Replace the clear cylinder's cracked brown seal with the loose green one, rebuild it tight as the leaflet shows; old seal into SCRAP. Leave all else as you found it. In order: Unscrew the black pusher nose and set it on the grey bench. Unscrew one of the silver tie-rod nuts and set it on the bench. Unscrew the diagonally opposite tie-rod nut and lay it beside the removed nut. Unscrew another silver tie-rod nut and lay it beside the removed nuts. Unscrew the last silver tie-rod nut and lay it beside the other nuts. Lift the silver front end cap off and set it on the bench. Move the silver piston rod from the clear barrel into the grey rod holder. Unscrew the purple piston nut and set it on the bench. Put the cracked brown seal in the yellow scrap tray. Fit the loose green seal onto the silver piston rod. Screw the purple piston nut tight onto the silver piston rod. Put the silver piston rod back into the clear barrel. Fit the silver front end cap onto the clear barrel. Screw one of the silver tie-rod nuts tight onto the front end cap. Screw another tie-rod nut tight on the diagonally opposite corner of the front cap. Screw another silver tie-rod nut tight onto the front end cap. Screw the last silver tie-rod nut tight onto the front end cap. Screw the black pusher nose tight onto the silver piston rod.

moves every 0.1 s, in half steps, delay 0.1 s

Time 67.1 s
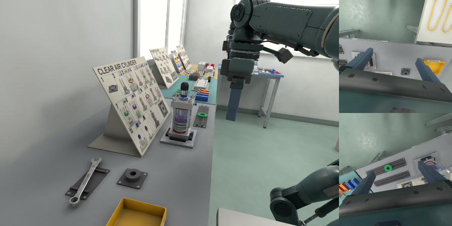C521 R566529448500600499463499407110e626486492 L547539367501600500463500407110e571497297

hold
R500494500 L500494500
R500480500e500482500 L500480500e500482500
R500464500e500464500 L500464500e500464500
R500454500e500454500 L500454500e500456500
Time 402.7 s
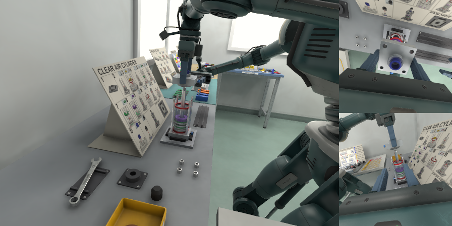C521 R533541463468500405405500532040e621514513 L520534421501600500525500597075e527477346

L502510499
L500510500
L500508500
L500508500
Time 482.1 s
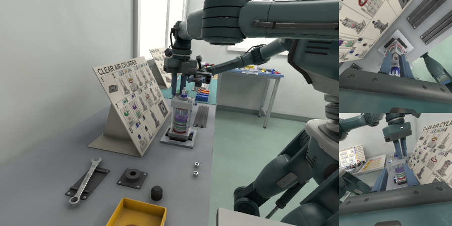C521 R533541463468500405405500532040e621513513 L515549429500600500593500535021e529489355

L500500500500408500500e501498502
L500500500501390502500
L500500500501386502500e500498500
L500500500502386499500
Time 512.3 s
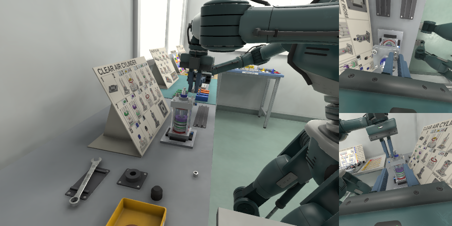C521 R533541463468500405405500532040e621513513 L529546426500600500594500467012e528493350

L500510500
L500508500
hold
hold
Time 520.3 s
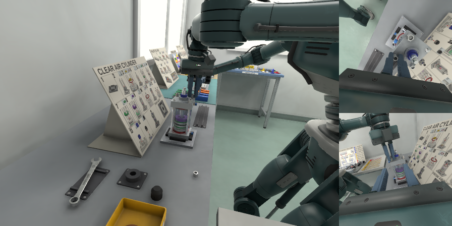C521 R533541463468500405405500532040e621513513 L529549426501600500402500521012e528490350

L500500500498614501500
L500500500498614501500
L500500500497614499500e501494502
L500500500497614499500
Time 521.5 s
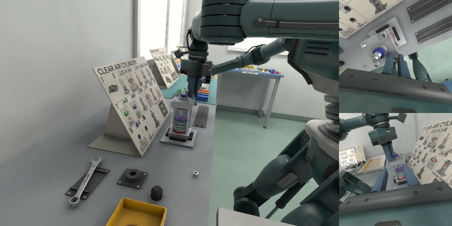C521 R533541463468500405405500532040e621513513 L529549426500600500595500532012e528489350

L500500500499566498500
hold
hold
hold
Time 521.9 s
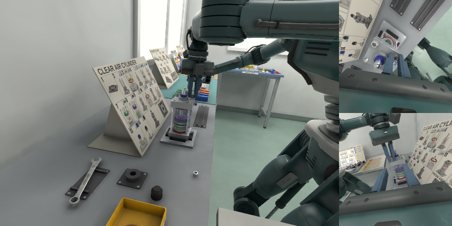C521 R533541463468500405405500532040e621513513 L529549426500600500599500513012e528489350

L500500500500500500510
L500500500500500500509
hold
hold
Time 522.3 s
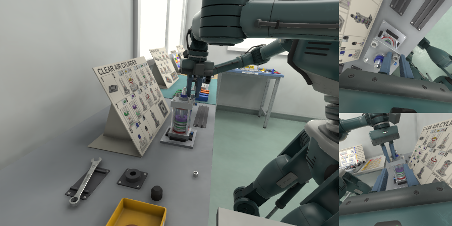C521 R533541463468500405405500532040e621513513 L529549426500600500599500513021e528489350

L500500500500474500500
L500500500501428502500
L500500500501396502500e500494500
L500498500501388502500
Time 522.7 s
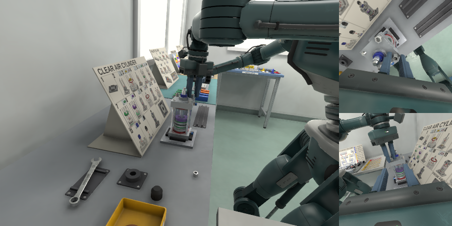C521 R533541463468500405405500532040e621513513 L529549426500600500582500557021e528489350

L500498500501386502500
L500502500503386501500
L500500500503386501500e500502500
L500500500502386499500
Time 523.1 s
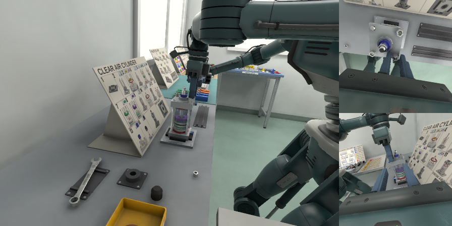C521 R533541463468500405405500532040e621513513 L529548426500600500510500599021e528489350

L500500500500386500500e501502502
L500500500501386502500
L500500500501386502500e500500500
L500500500503384501500
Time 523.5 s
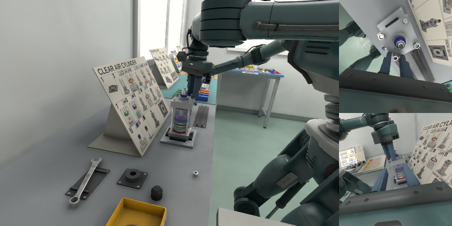C521 R533541463468500405405500532040e621513513 L529548426500600500430500572021e528490350

L500500500503386501500e499500498
L500500500502386499500
L500500500500386500500
L500500500501386502500e501502502
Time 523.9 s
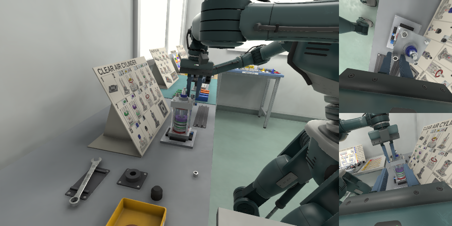C521 R533541463468500405405500532040e621513513 L529548426500600499402500482021e528491351

L500502500501386502500
L500500500503386501500
L500500500503386501500e499500498
L500500500503386501500
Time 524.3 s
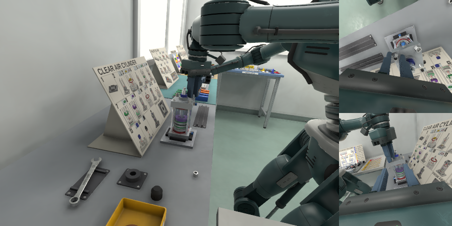C521 R533541463468500405405500532040e621513513 L529549426500600500442500419021e528491350

L500500500503386501500
L500500500502386499500
L500500500500386500500e501500502
L500500500501386502500
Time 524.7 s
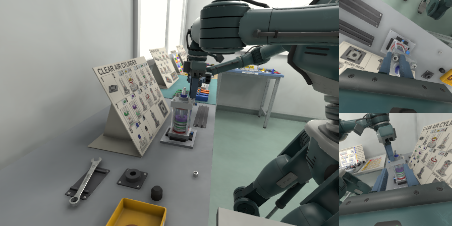C521 R533541463468500405405500532040e621513513 L529548426500600499535499406021e528492350

L500500500501412502479
L500500500500458500500
L500500500
hold
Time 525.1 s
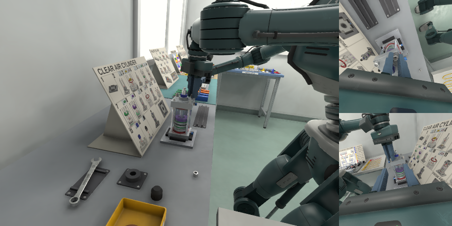C521 R533541463468500405405500532040e621513513 L529549426500600499561499421012e528493351

hold
hold
L500500500500526500500
L500500500500574500500
L500500500499604498500e499492498
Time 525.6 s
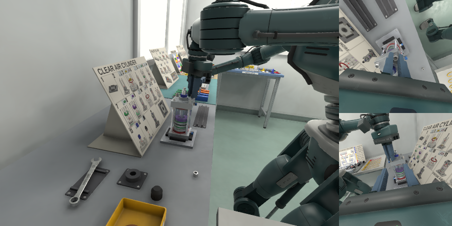C521 R533541463468500405405500532040e621513513 L529549426500600500528500404012e528493350

L500500500499612498500
L500500500497614499500
L500500500497614499500
L500500500497614499500e500490504
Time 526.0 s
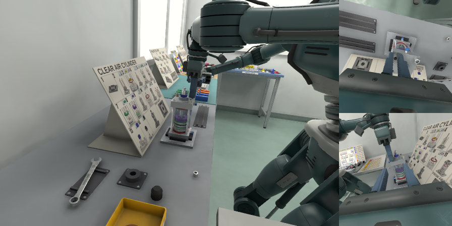C521 R533541463468500405405500532040e621513513 L529549426500600500445500416012e528492350

L500500500497614499500
L500500500497614499500
L500500500497614499500
L500500500497614499500e500492504
